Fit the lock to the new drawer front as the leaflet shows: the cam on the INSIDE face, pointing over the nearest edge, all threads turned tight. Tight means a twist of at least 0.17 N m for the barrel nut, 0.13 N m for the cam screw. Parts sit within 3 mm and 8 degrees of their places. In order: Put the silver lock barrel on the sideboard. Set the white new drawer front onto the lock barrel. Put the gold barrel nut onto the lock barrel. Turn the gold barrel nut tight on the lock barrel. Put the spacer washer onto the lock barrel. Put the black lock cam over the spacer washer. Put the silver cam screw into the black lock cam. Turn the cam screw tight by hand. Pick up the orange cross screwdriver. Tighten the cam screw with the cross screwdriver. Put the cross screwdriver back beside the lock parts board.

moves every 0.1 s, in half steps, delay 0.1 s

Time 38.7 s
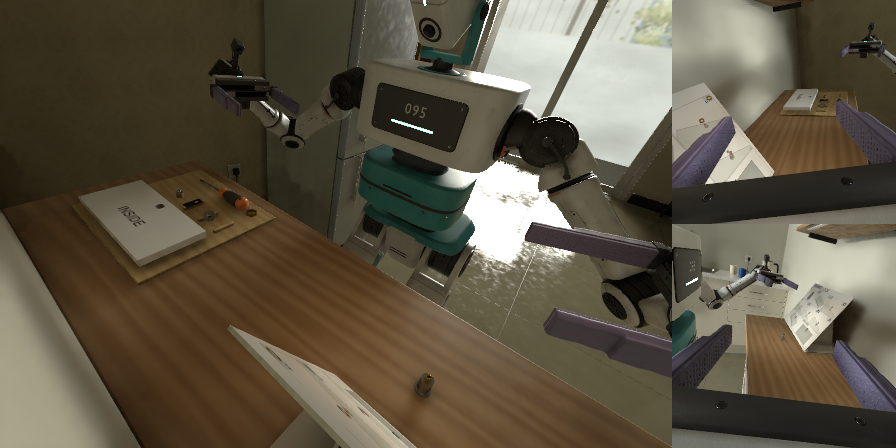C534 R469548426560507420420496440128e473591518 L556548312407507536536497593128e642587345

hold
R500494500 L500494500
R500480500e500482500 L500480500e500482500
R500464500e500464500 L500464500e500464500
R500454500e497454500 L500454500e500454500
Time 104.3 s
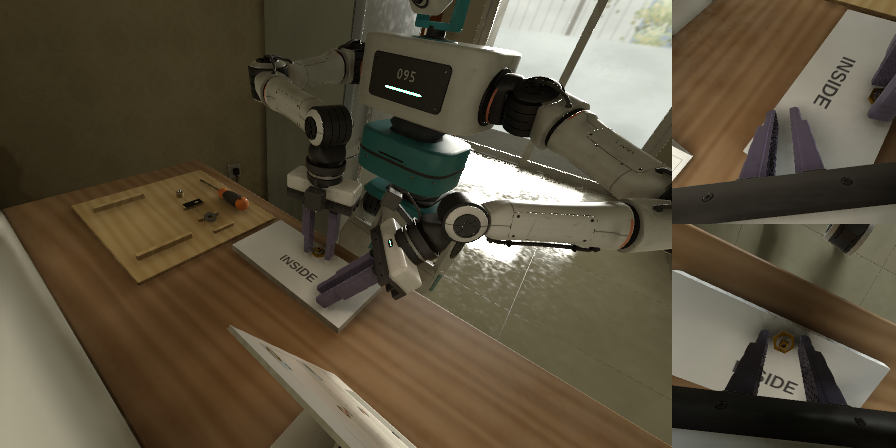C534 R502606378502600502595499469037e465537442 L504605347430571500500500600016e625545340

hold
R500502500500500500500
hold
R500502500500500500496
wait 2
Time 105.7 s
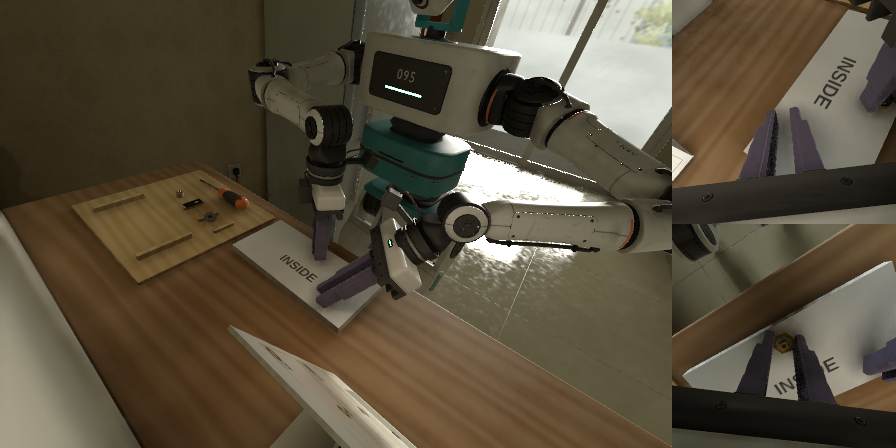C534 R502606378502600502511502401024e466539443 L504605347430571500500500600016e625545340

R500502500501610503500
R500502500503610502500
R500502500503608502500
R500502500502608501500
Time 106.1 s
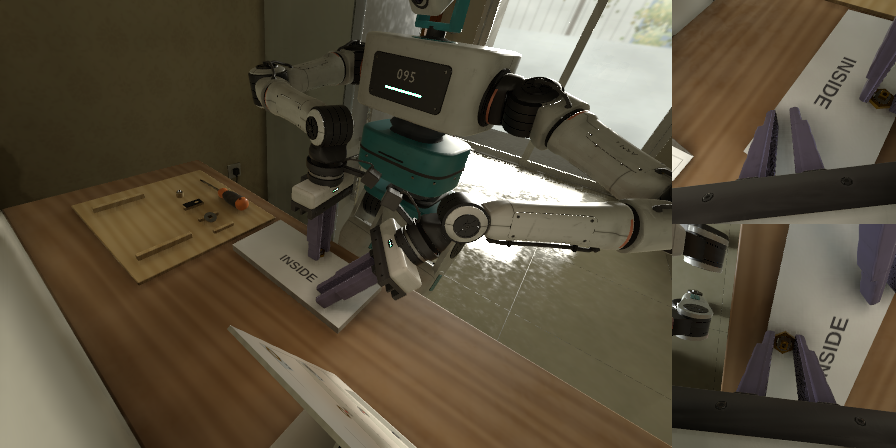C534 R502606378501600502427502431024e466540442 L504605347430571500500500600016e625545340

R500502500502608501500e501514503
R500502500502608501500
R500502500503610502500
R500502500503610502500
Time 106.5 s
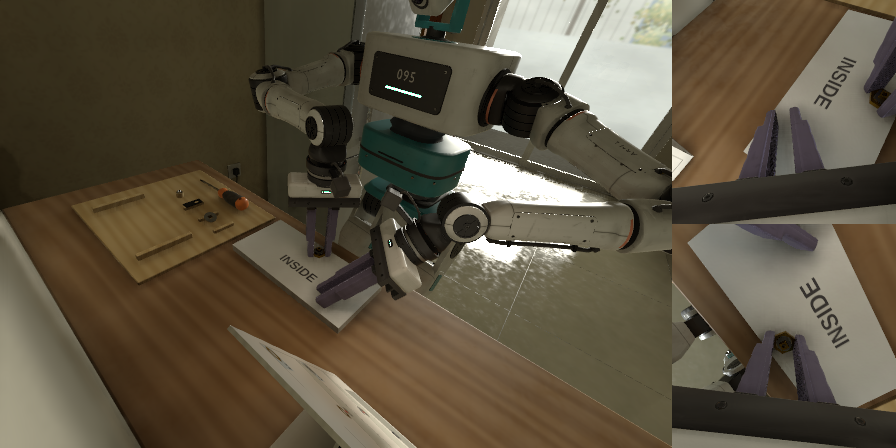C534 R502606378501600502400501496024e466542443 L504605347430571500500500600016e625545340

R500502500502608501500
R500502500502608501500
R500502500502608501500
R500502500503608502500e504516501
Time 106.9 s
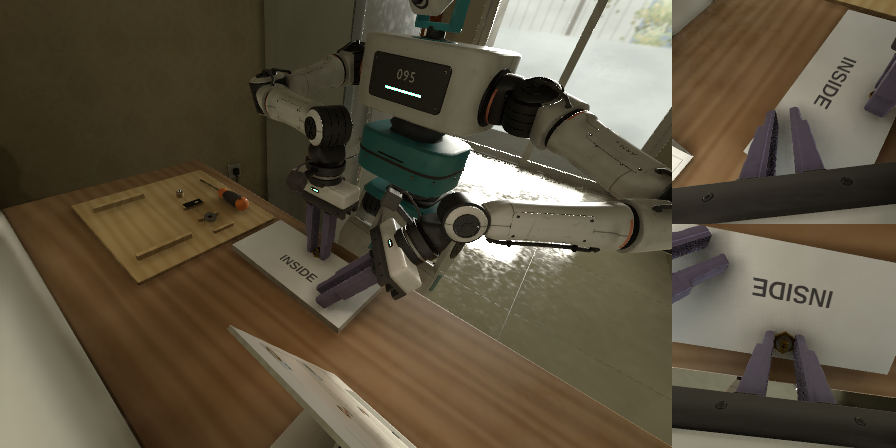C534 R502606378502600502436500577024e466544443 L504605347430571500500500600016e625545340

R500502500503608502500
R500502500502602501500
R500502500502564501500
R500500500502526501500
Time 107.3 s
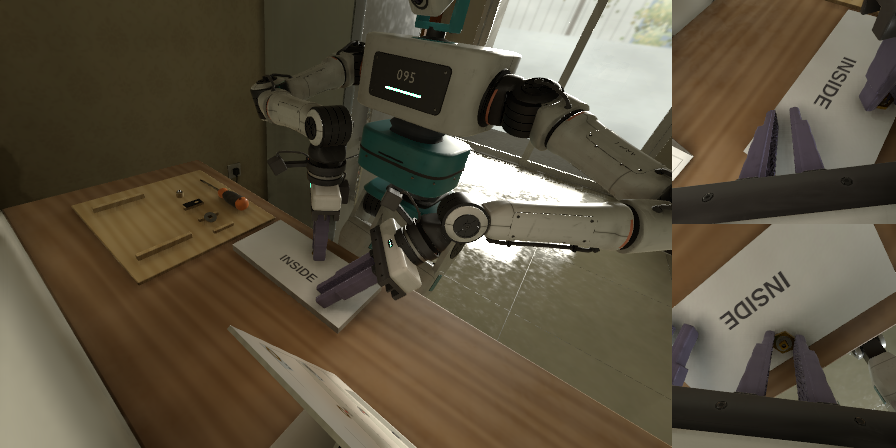C534 R502606378502600502495498600025e467547443 L504605347430571500500500600016e625545340

hold
hold
R500500500500502500510
hold
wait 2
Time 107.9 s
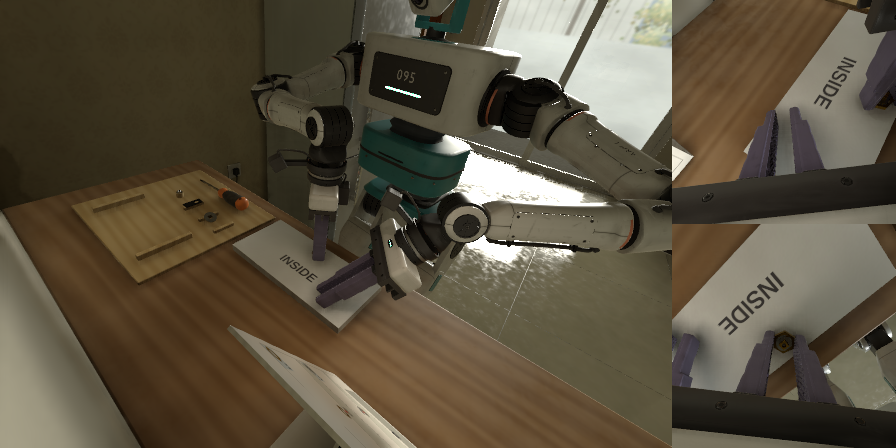C534 R502606378501600502500498600025e467547443 L504605347430571500500500600016e625545340

hold
hold
R498498499
R498476499
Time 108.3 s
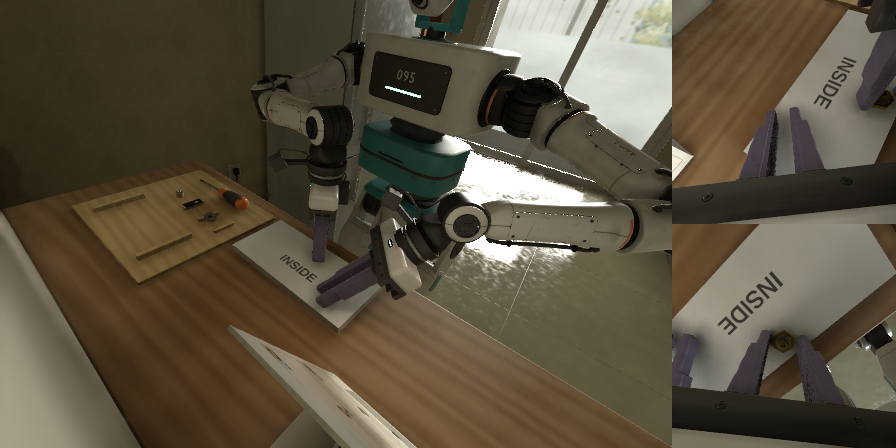C534 R502606378501600502501498600035e467547443 L504605347430571500500500600016e625545340

R493452500502502501500
R462446513506510509503e484444501
R422456529512522518505e473424511
R391474539515532525500e471422517
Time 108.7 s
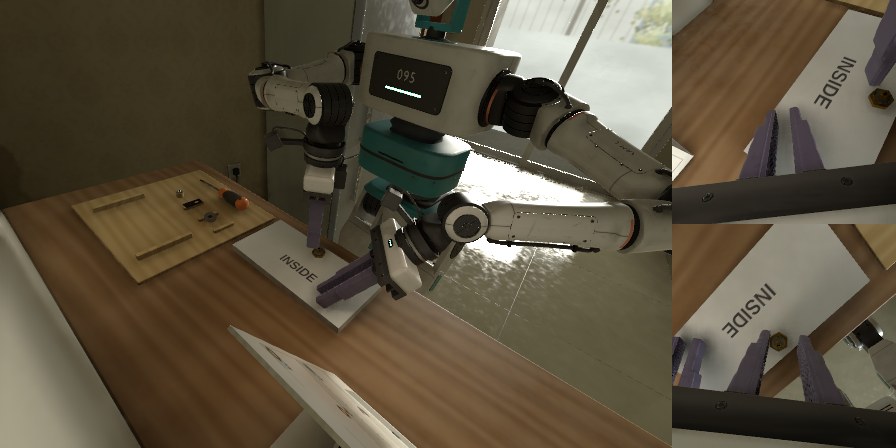C534 R496596380497600505506495600035e466541443 L504605347430571500500500600016e625545340

R377492544515536527508e475442522 Le496500499
R373500546514538532500e482454519
R372502545513538534500e487466515
R372502545509536536500e489464516
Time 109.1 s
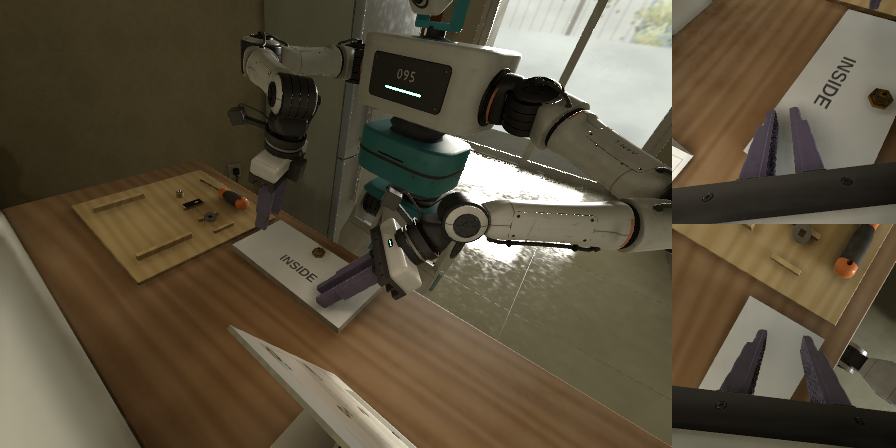C534 R470594390478596519535490593043e460527447 L504605347430571500500500600016e625544340

R374500545508534537505e493472510
R387502541508530535500e495490507
R406512535504524529500
R442530521502514518500
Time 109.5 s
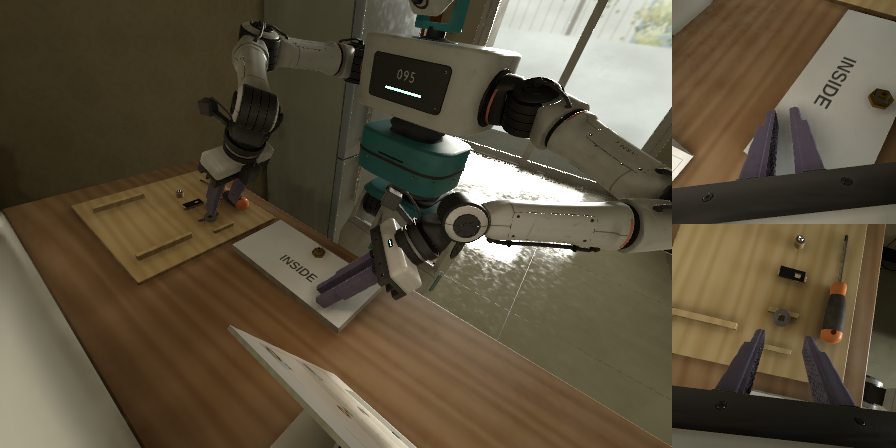C534 R442595400460586532560498580048e457522451 L504605347430571500500500600016e625545340

R475540507502506508500
R494528501
R498510499
hold
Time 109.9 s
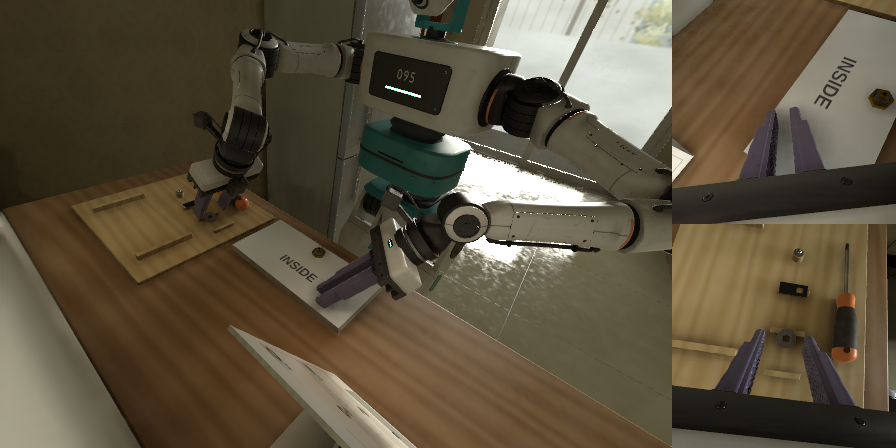C534 R439601401457584534563500578048e458525450 L504605347430571500500500600016e625545340

R501502498
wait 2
R499510504495498494491
R499520509490496486488
R496522509490496486500
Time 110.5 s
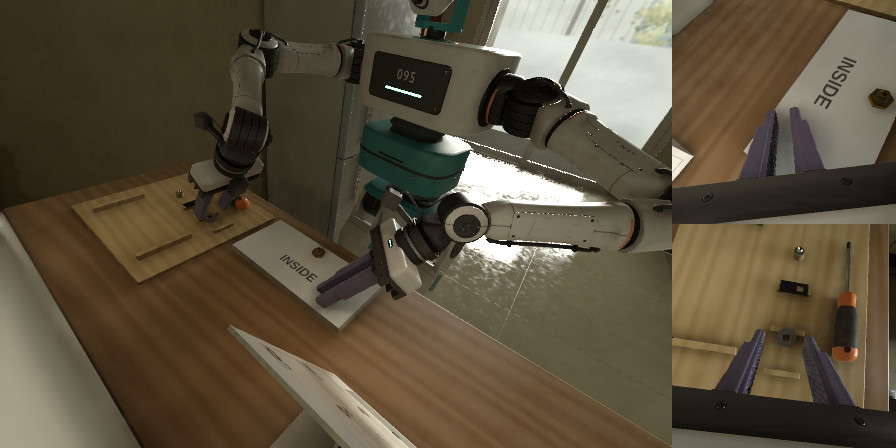C534 R439602401458585532562500579048e457526451 L504605347430571500500500600016e625545340

R495520507494496491500
R495518504
R493516503498500499500
hold
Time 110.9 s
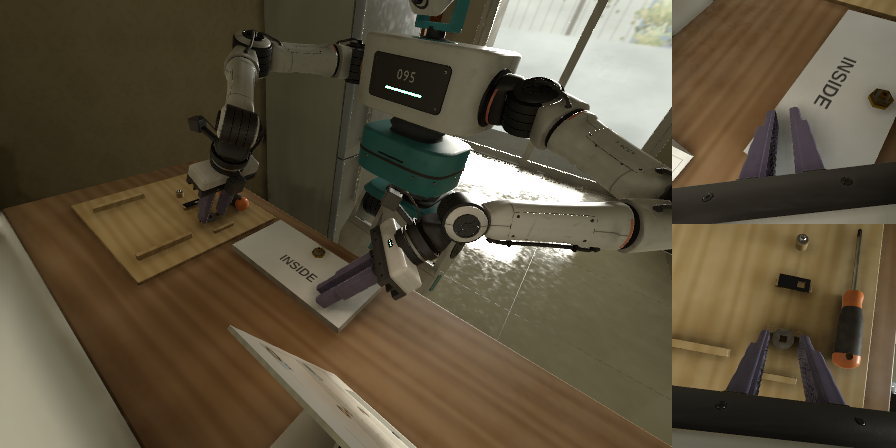C534 R438606403464589527560500580036e452527457 L504605347430571500500500600016e625545340

hold
hold
R500502500500500500495
hold
hold
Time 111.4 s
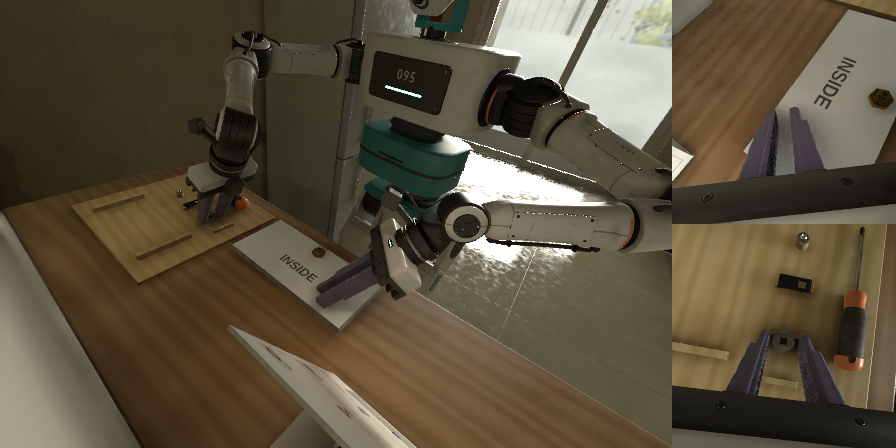C534 R437607404464589527560500580036e452527457 L504605347430571500500500600016e625545340

hold
R499500497500500500495
hold
R500500500500500500495
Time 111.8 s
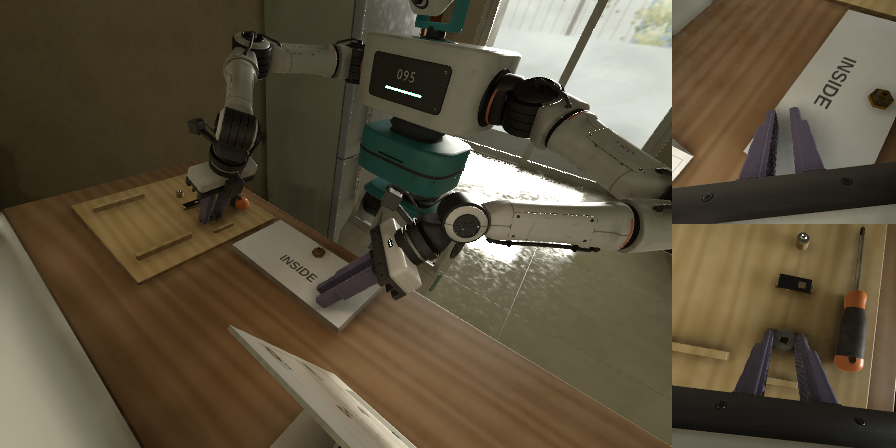C534 R437607403464589527560500580027e452528457 L504605347430571500500500600016e625545340

hold
R498498499
R503486495
R511468491501498498500
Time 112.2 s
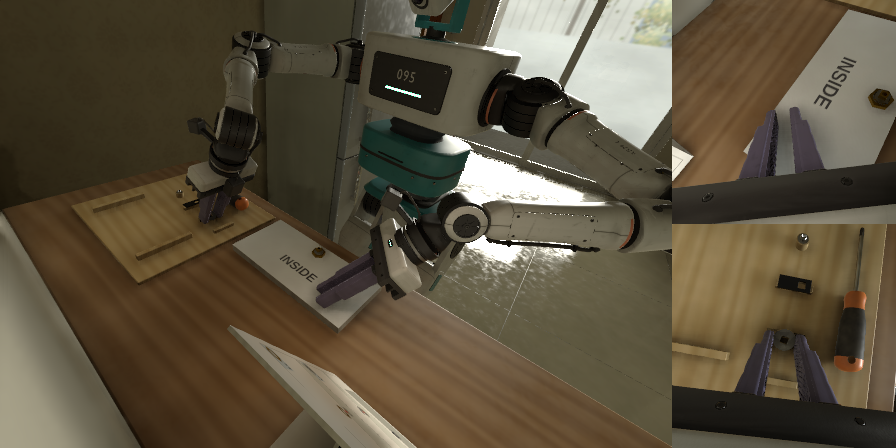C534 R437607404464589527560500580027e452527458 L504605347430571500500500600016e625545340

R522446489502490494500
R539434483502478487500
R574454471503454475500
R609484459504432466500
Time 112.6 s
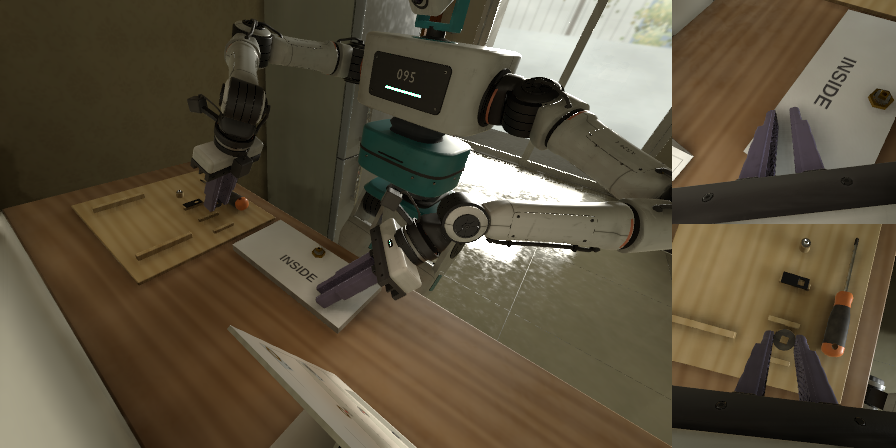C534 R447594399469593521543494590027e453521458 L504605347430571500500500600016e625545340

R625500450501420464500
R627502449497416466500
R627500449492416470500
R626498451489416473500
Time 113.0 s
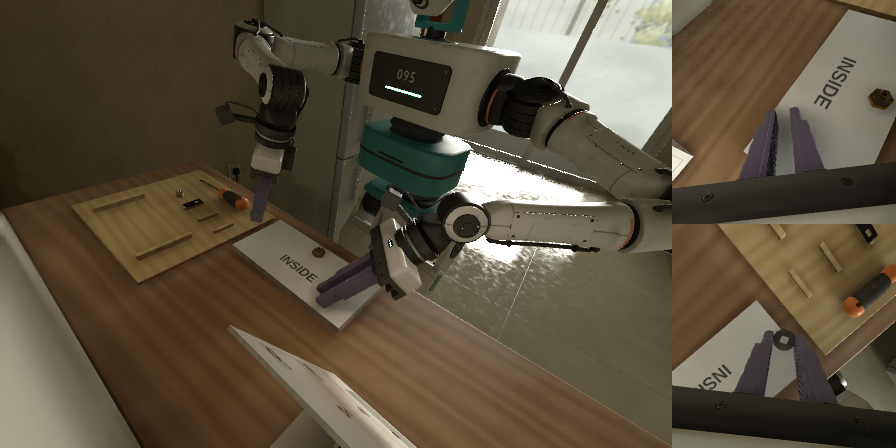C534 R471594390482598507488491599027e454522455 L504605347430571500500500600016e625545340

R623500452487416476500
R617502454485422480500
R589518466487442486500
R554536479490462493500
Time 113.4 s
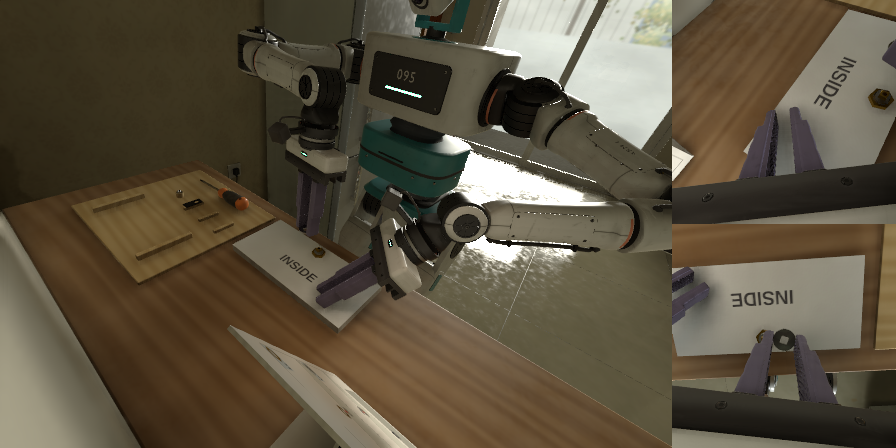C534 R497594380499600491434506575027e458525450 L504605347430571500500500600016e625545340

R525540488493482495500
R506532495
R498520499
hold
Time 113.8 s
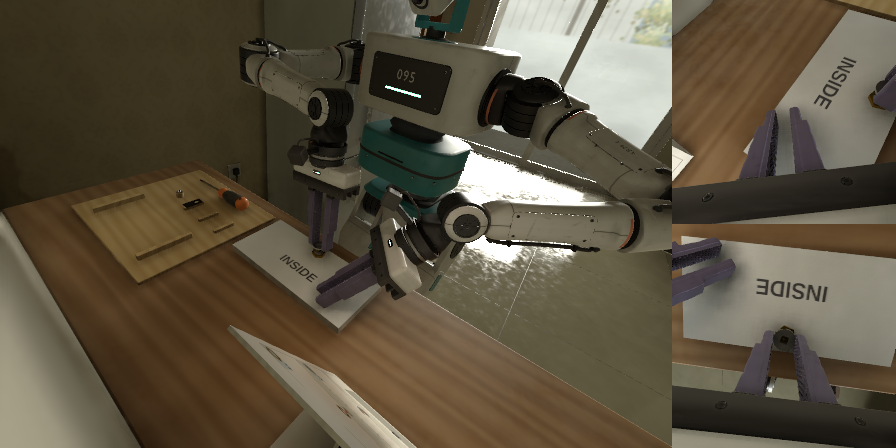C534 R502601378502599488426510566027e459530449 L504605347430571500500500600016e625545340

hold
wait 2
R500500500499490502500
R500500500495482504500
R500500500495480504500
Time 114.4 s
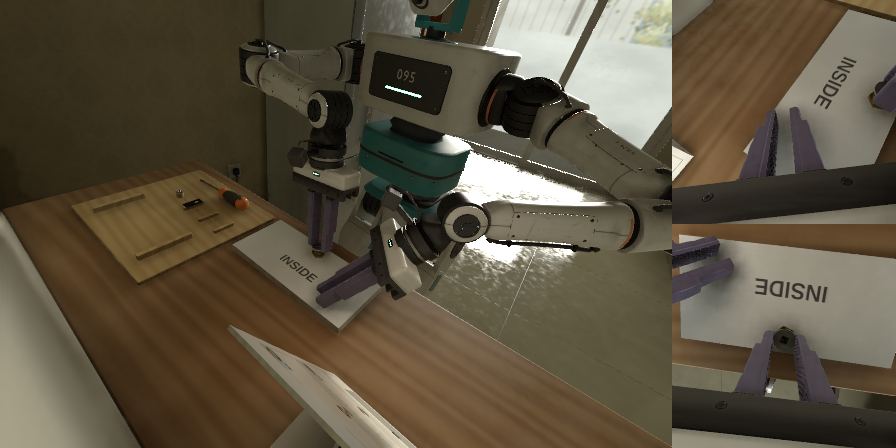C534 R502602379502599487423510563027e458530449 L504605347430571500500500600016e625545340

R500500500495482504500
R500500500498488503500
hold
hold
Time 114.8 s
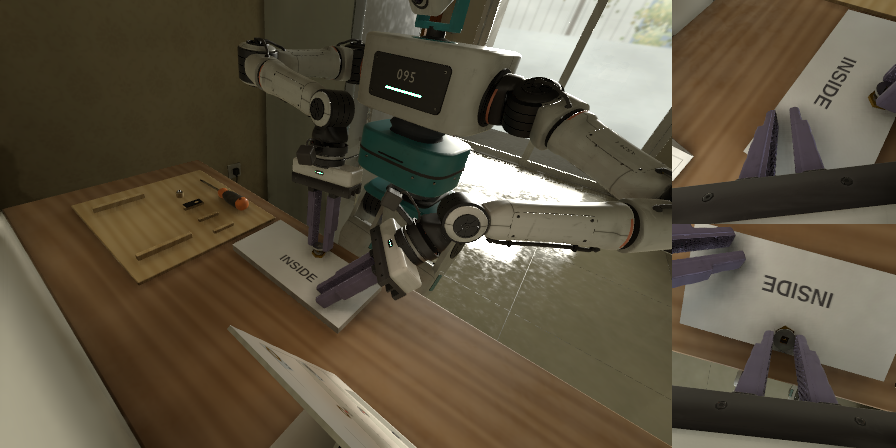C534 R502602379501599484416510554027e458530450 L504605347430571500500500600016e625545340

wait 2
R500502500501500498500
R500504500
R498504499
R498504499
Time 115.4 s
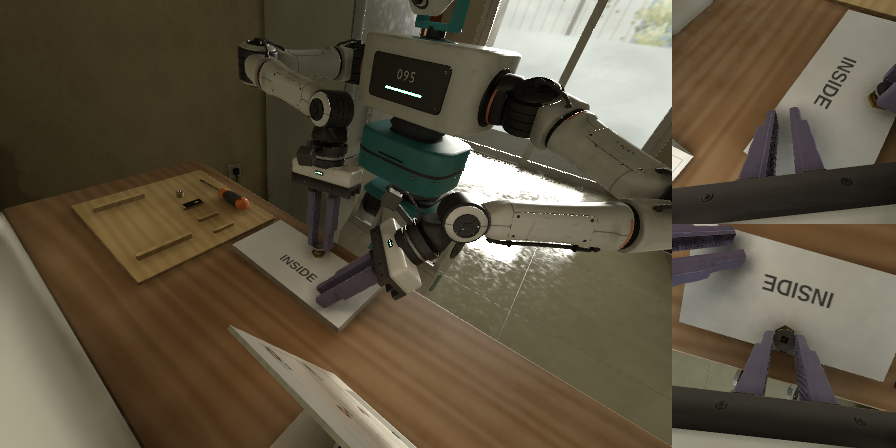C534 R502602379502599485416510554027e458530450 L504605347430571500500500600016e625545340

R498504499
hold
R499502497
R499502494
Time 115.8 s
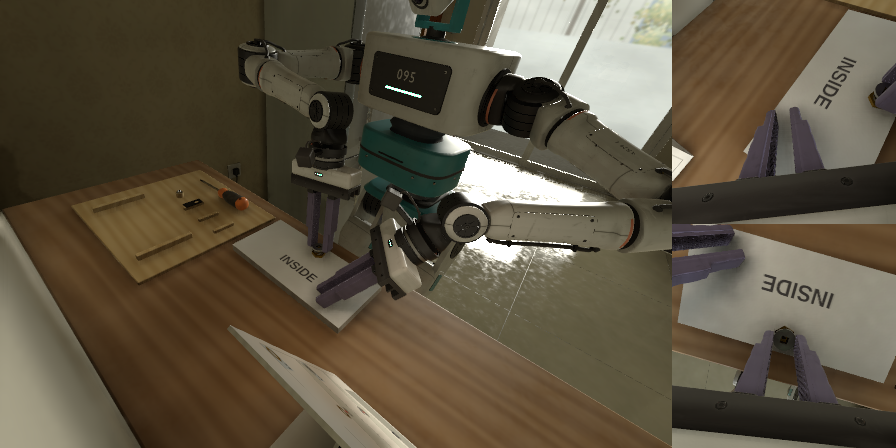C534 R502602379502599485416510554027e458531450 L504605347430571500500500600016e625545340

R500502493
hold
R499500494
R499502494
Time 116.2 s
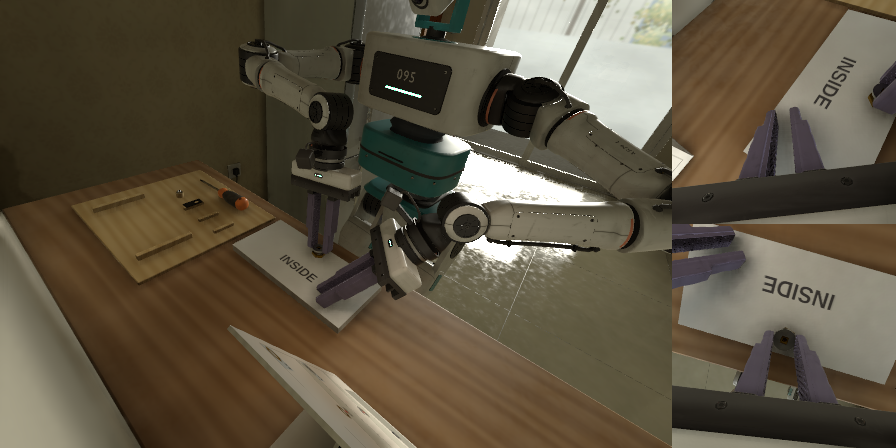C534 R502603378502599485416509554027e458531449 L504605347430571500500500600016e625545340

hold
hold
R499504497503500499500
R499504497504500501500
